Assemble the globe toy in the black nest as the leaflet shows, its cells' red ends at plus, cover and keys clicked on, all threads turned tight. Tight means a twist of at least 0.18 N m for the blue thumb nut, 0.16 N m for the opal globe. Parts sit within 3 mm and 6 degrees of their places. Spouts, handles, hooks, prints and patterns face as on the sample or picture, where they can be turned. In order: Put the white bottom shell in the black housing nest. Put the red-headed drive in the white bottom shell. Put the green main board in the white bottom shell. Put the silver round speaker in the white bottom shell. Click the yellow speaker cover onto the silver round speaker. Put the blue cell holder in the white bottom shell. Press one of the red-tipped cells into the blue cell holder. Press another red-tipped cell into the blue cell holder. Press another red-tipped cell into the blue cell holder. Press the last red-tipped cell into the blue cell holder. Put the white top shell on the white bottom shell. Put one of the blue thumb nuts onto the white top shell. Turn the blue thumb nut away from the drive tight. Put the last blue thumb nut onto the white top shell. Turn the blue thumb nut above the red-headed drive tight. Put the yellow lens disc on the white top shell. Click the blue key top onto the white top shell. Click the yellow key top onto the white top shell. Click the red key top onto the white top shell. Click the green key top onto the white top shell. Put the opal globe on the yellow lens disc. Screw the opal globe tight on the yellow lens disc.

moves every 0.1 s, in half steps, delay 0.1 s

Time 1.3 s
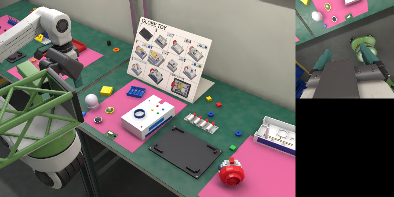C540 R414684506500600500563500422094e353644454

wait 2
Re498498500
Re496494501
R500502500e496490501
Re494488501
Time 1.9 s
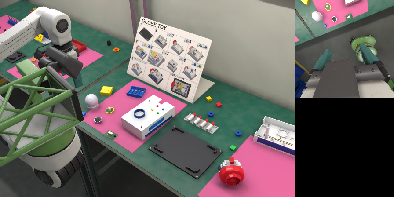C540 R414684506500600500563500422094e352643454

Re492486503
Re492482503
Re492480501
Re492480501
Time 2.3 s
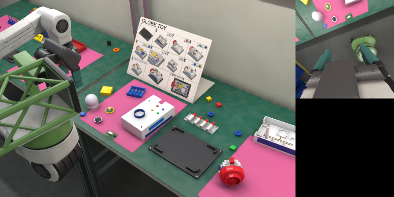C540 R414684506500600500563500422094e351641454

Re492480503
Re494480503
Re494482503
Re494482503
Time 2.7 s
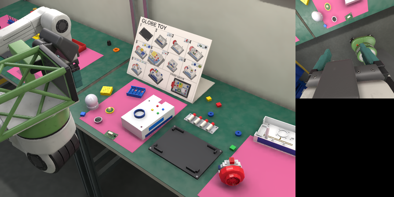C540 R414685506500600500563500422094e350636455

Re494480503
R500498500e496484503
Re498486500
Re498490500
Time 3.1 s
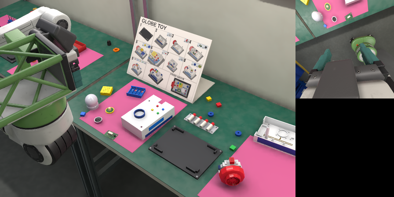C540 R414684506500600500563500422094e349632456

R500498498e498492500
hold
hold
hold
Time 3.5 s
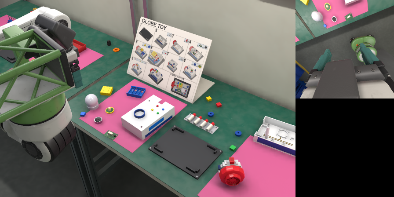C540 R414684506500600500563500422094e349631456

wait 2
R500498500
B504500500
B511500500
B519500500
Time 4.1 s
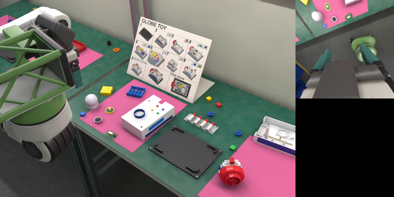C540 R415684507500600500563500422094e350631457

B526500500
B532500500
B536500500
B539500500
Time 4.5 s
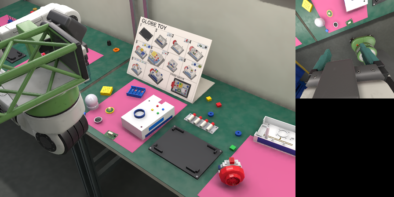C540 R424684514500600500563500422094e361631465

B539500500
B537500500
B534500500
B530500500
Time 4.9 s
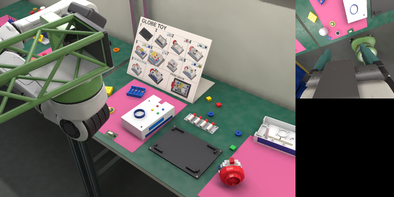C540 R437684525500600500563500422094e374631476

B523500499
B515500499
B507500500
hold
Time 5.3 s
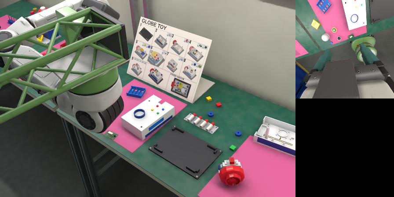C540 R445684530500600500563500422094e379631480

hold
hold
hold
hold
Re499522506
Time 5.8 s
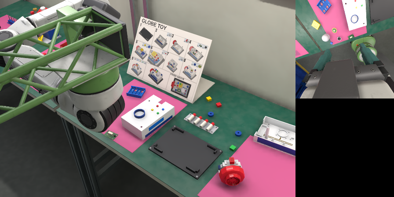C540 R444684530500600500563500422094e379631480

Re498540511
R500500500500500500460e498544511
R508518497500502500460e501524508
R519542493500504500460e504520510
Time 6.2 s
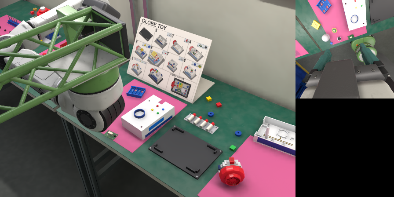C540 R445684530500600500563500422094e379638482

R536572488500508500460e512530520
R552594483500512500460
R571596477500516500460
R586586471500520500460
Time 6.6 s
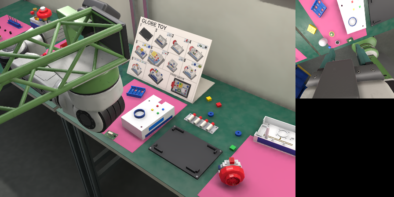C540 R453701528500600500557500418058e383647488

R602560466500524500463
R613530462500526500500
R623508460500526500500e592548575
R627500457500528500500e608576572
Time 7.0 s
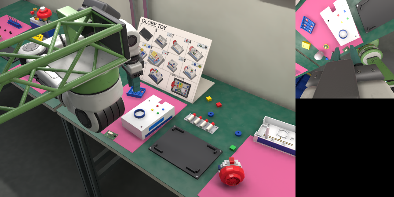C540 R475711520500600500542500409025e398655502

R627498457500528500500e619566566
R627494457500528500500e624538559
R625490458500528500500
R623486460500528498500
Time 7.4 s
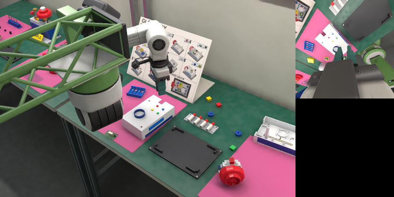C540 R498711512499600500525500403017e417664512

R606490465500524498500
R586494471500520500500
R581506474500518500500
R590520470500520498500e593498508
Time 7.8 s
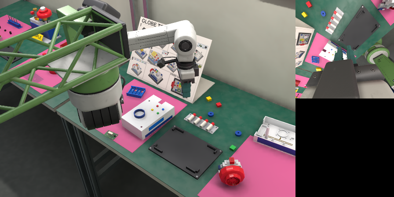C540 R521709505499600499508499400017e441664519

R604530466500522498500
R613534462500526500500
R619536461500528500500
R621538458500528498500
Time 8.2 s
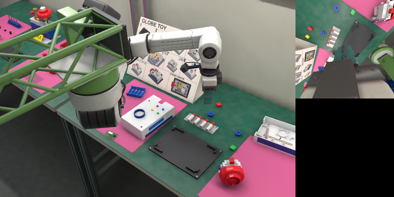C540 R545715497499600499489499401017e470666518

R623538458500526498500e618508467
R623538460500526498500e619504459
R621538460502528498500e615502451
R621538460500528498500
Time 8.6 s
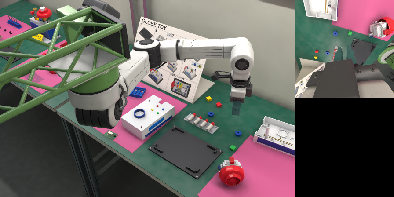C540 R567722489499600499472498404017e489667513

R623536460500528498500
R621536460500528498500
R608538465502524498500
R589538472502520498500
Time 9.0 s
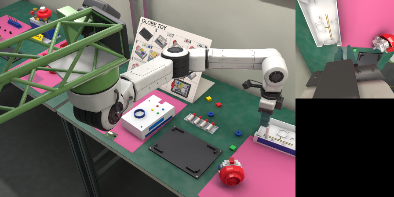C540 R592730481499600498453498412017e512669498

R556550484500512498500
R525564494
R506570501
R500562502
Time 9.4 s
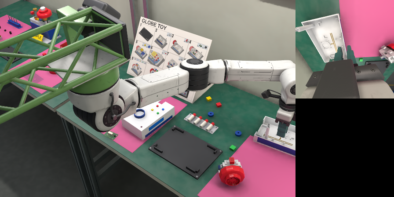C540 R605743476499600499445498416017e525674484

R498542502
R498518502
hold
hold
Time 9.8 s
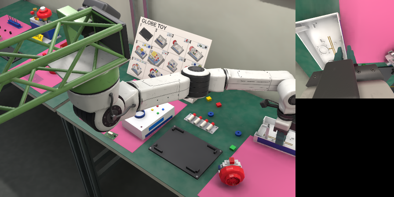C540 R605750476499600499445498416017e525677482

hold
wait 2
R500512500
R500528500
R498542500
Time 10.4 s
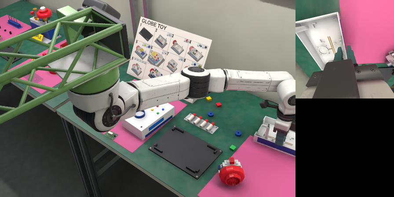C540 R605752477499600499445498416017e525678482

R498542500
R500528498
hold
hold
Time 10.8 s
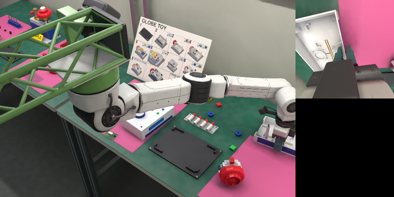C540 R605759477499600499445498416017e525681479

R498498500500500500483
hold
hold
R500500500
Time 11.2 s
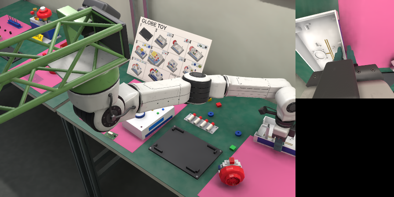C540 R605759477499600499445498416010e525681480

hold
hold
hold
hold
R496484501
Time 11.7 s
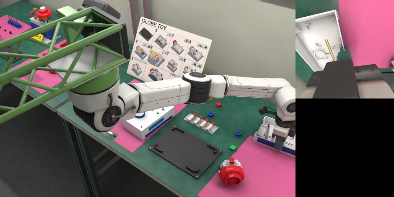C540 R605759477499600499445498416002e525681479

R488466500500502500500
R459454499e459484558
R426454495502504500500e433486581
R400456495
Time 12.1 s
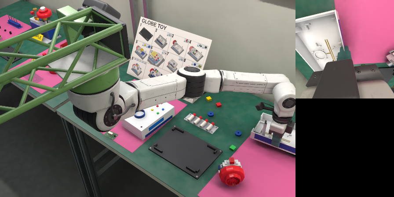C540 R597751476500600499444499417002e517679490

R385458492500504500500
R379460493500506500500
R377460491e403494562
R379460491498504502500e406488553
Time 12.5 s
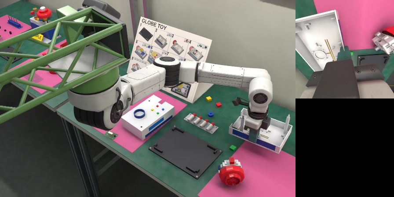C540 R573743475501600500441500419002e496679506

R379460493498506502500e405488547
R377470493500506502500e401494540
R373480494500506502500e398498532
R373488492500504500500e393498525
